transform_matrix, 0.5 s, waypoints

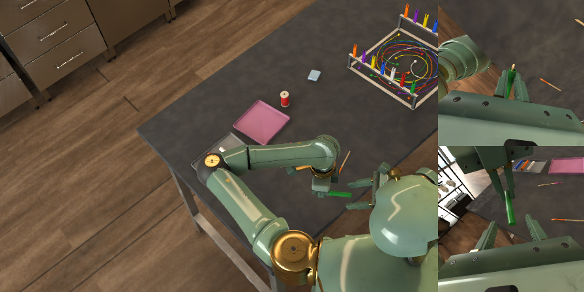R 378 124 105, -1 87 -50, 100 1 0, 60. L 378 210 110, 0 0 -100, 100 2 0, 14. Camera -343 149 1399, 53 26 -81, 23 -96 -16
right matrix: -0.006 1.000 -0.007 0.378 0.499 0.009 0.866 0.124 0.866 0.002 -0.499 0.105; gripper: 0.060
left matrix: -0.023 1.000 -0.001 0.378 1.000 0.023 -0.002 0.210 -0.002 -0.001 -1.000 0.110; gripper: 0.014

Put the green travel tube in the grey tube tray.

right matrix: -0.007 1.000 -0.007 0.377 0.499 0.009 0.866 0.124 0.866 0.002 -0.499 0.105
left matrix: -0.636 0.772 -0.004 0.432 0.772 0.636 0.000 0.301 0.003 -0.003 -1.000 0.109; gripper: 0.000
